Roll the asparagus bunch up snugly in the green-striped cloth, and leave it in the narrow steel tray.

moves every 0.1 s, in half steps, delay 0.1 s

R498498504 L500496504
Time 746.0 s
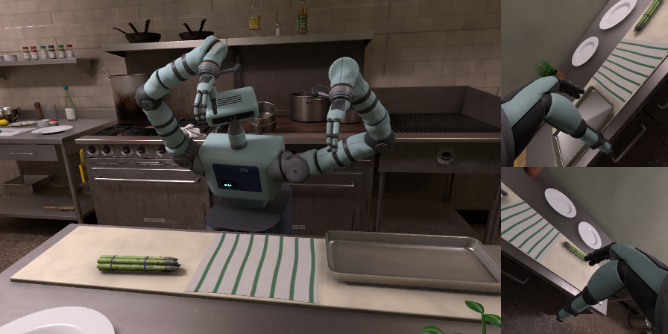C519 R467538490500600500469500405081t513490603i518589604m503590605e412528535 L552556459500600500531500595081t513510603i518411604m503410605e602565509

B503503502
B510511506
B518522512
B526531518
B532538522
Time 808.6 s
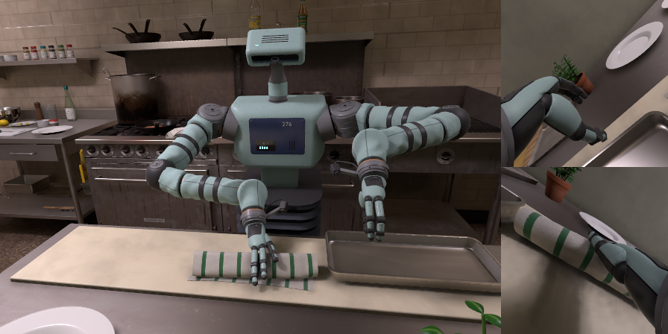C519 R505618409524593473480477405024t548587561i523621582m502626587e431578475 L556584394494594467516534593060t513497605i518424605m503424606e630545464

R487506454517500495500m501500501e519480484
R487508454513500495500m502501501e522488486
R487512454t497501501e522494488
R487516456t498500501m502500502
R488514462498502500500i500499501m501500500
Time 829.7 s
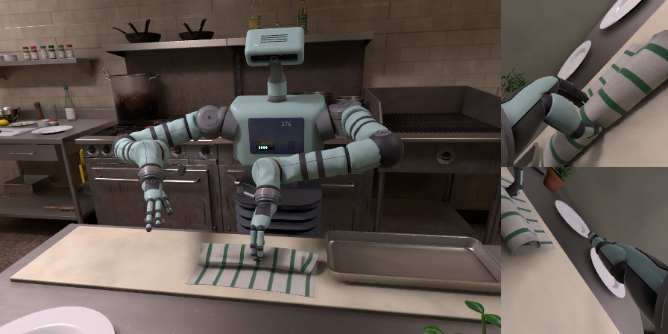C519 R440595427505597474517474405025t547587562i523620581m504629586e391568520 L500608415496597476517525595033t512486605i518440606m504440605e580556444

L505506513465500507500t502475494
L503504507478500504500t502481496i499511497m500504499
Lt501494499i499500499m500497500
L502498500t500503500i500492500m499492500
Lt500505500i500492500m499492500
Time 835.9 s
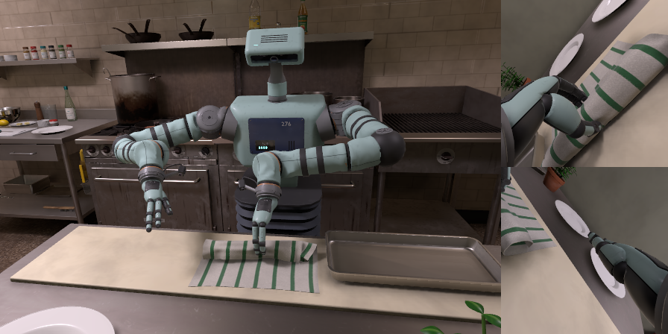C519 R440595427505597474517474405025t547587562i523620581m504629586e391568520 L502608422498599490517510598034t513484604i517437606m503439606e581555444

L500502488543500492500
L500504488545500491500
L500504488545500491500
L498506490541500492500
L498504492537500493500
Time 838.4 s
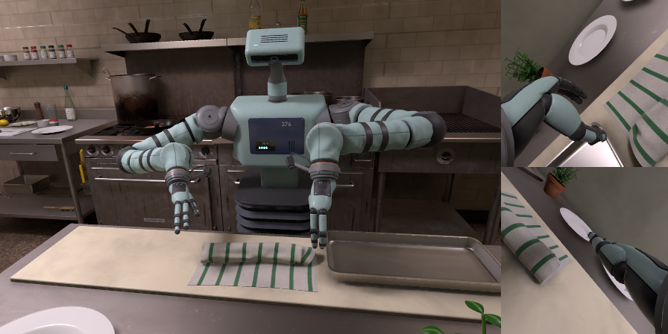C519 R460598428511596474507473404025t547587562i523620581m504629586e397577511 L534588401499600499518501598060t513496605i518425606m503424606e606546449

R607512508500512488500 L589478476463500507500
R607512508500510488500 L581480478465500507500
R605512508499510486500 L562486484473500505500
R604512508499510486500 L541490490482500503500
R600512509500510488500 L519494494490498502500
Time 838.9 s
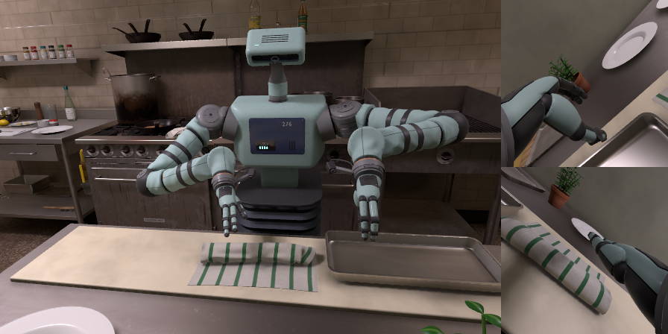C519 R487601430518594473495473404025t547587562i523620581m504629586e416592495 L554584395494595470517530594060t513496605i518425606m503424606e628548462

R593510508498510488500e587536465
R573508506498508490500e567524477 L498498502500500500500
R546504505499506494500e544516487
R522500506
R505498505500500498500
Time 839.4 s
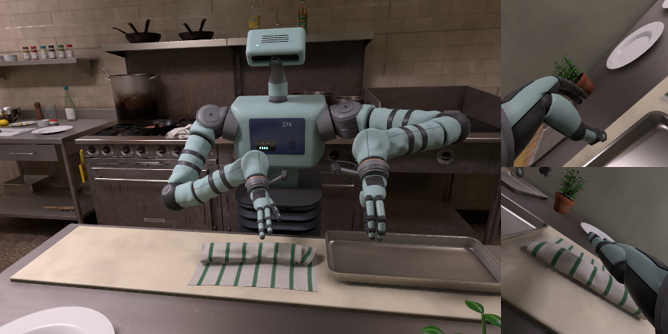C519 R509605432525592470484474405025t547587562i523620581m504629586e437601487 L557584394494594466516534592060t513496605i518425606m503424606e630548464

R498498502
L496496503
hold
hold
R496496503
R494496503 L496498503
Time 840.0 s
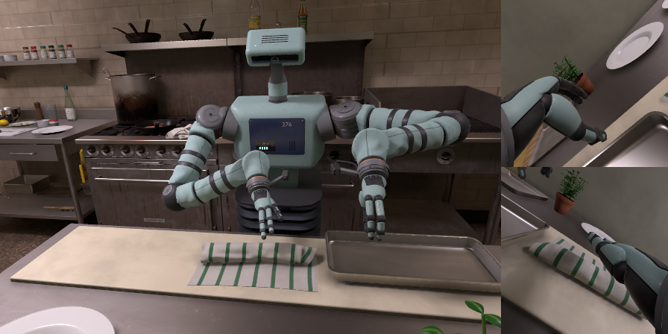C519 R510605432525592470484474405025t547587562i523620581m504629586e437601487 L556584394494594466516534593060t513496605i518425606m503424606e630548464

hold
L496496501
R498498502
hold
Re490484492
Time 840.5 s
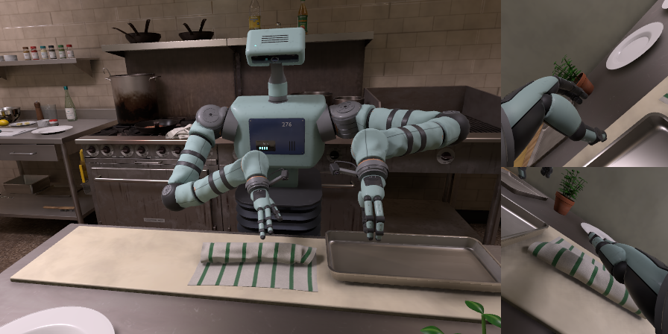C519 R510605432525592470484474405025t547587562i523620581m504629586e437601487 L556584393494594466516534593060t513496605i518425606m503424606e630549463

Re475456476
Re467434466
Re469426465
Re476434472
hold
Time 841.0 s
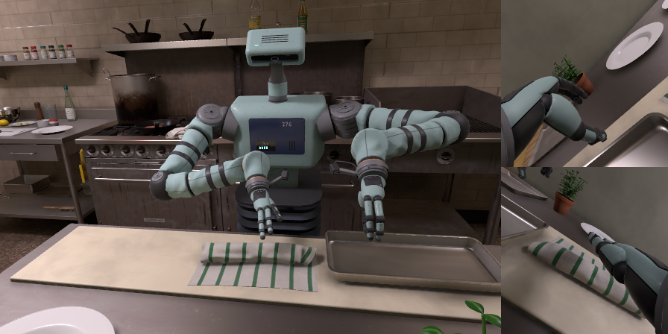C519 R510605432525592470483473405025t547587562i523620581m504629586e431589481 L556584393494594466516534593060t513496605i518425606m503424606e630548463

hold
hold
hold
R500514508500498500500
R500530512502496500500
R500532512e496510509
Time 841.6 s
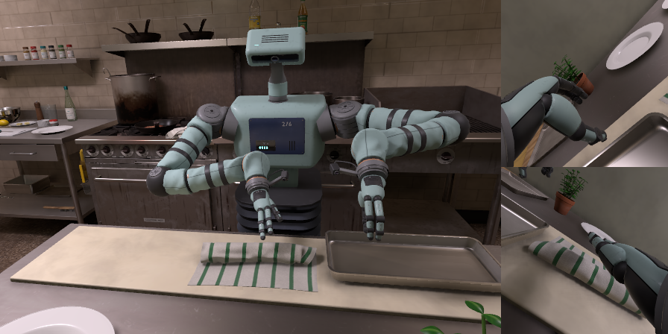C519 R510606433525592471484474405025t547587562i523620581m504629586e429586480 L556584393494594466516534593060t513496605i518425606m503424606e630548463

R500526510500500500500e497508507
R500524510e499510506
R499522506
R495516487
R493510467
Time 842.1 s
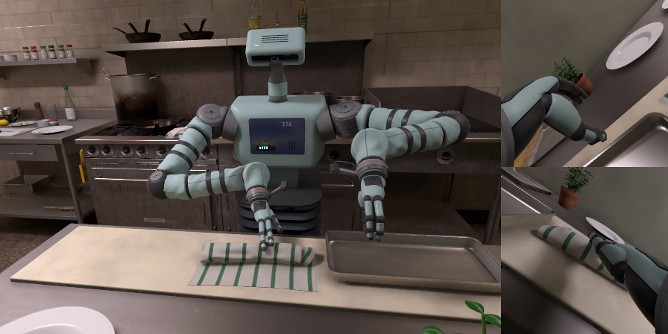C519 R510614435526592471485474404025t547587562i523620581m504630585e429589482 L556584394494594466516534593060t513496605i518425606m503424606e630549463

R492510457 L498498502
R491510455m498496505
R491510455i499499501m497496505e502482489
R491508455m497495506e504482487
R491506455e506486489
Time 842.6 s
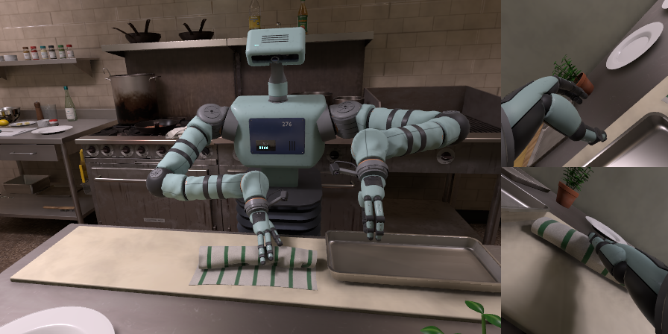C519 R509617425525592471485474405026t547587562i523621581m505631583e429586480 L556584394494594466516534593060t513496605i518425606m503424606e630549463

R492508457506500499500m498496504e508486486
R489510455514500497500e509480484
R490506451517500495500e513476481
R490506451519502494500
R491508453518502497500m500502499
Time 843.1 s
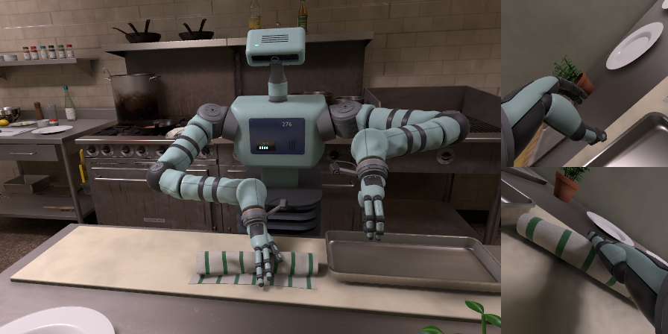C519 R507619410526594478485481403023t549587561i522620582m502626588e431580476 L556583394494594466516534592060t513496605i518425606m503424606e630549463

R491510455512500498500m501503497
R489508455t497500502
R490510457
R491508463498500500500m501500500
R496482478m500499500
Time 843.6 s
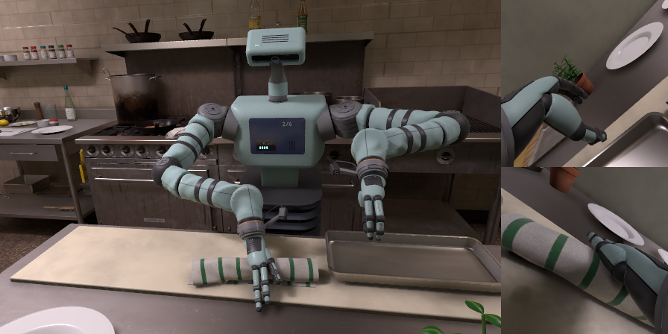C519 R505620397527595487485491402024t547587563i522620582m503627588e437576472 L556584394494594466516534593060t513496605i518425606m503424606e630549463

R497454493t498501500
R496438501t500501499e492466491
R493434505m500504495e487462494
R472440516498498502500t501500499
R450450526497494507500t501500500 L495498505
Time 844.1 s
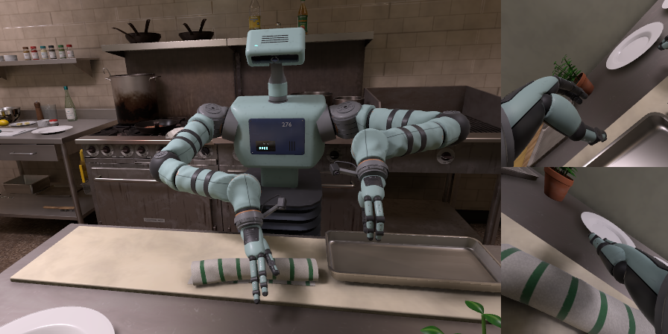C519 R504611394527595486485490402022t546587563i522620582m503624592e436570470 L556584394494594466516534593060t513496605i518425606m503424606e630548464

R428468537496490509500 L472502512498500500500
R411480546496490509500 L447506519496498501500
R406486549496490509500t501500500 L422510528494498499500e445522460
R406488549496490511500t499500500 L407512535494498499500e426526453
R408486549496490511500 L401514536492496502500e418532455
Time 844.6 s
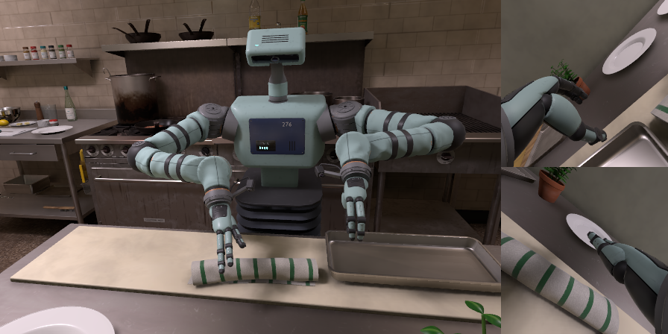C519 R484601404521596482493483402023t547587562i522620582m503626590e416565480 L545586397494593464515537592060t513496605i518425606m503424606e623552458

R410484548496490511500 L401514536492498502500
R408486551496488513500m500503496 L403514535492498502500
R408486551496488511500 L403516535492498502500
R408486549496490511500 L405514535492498502500e400530481
R410486548496490511500e461456581 L411514534494498501500e404524488
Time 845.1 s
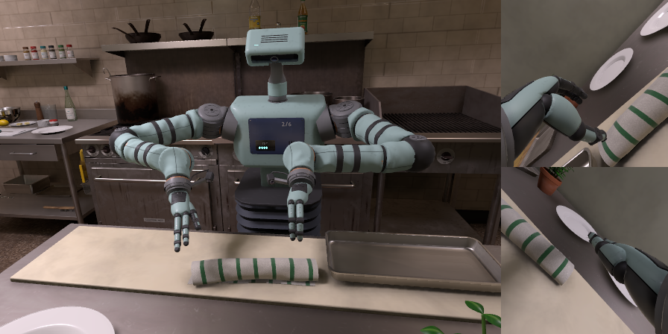C519 R458597416513597479506478403023t546587562i522620582m503626589e398557501 L517590405494590457513543589060t513496605i518425606m503424606e598561447

R411486546496490511500m500499500e469452581 L432510526494498501500e424520497
R419486544496492511500m500503496 L457504519e451512501
R441488534498494509500m500503496 L480502512
R465492521499496504500
R485494509500498502500
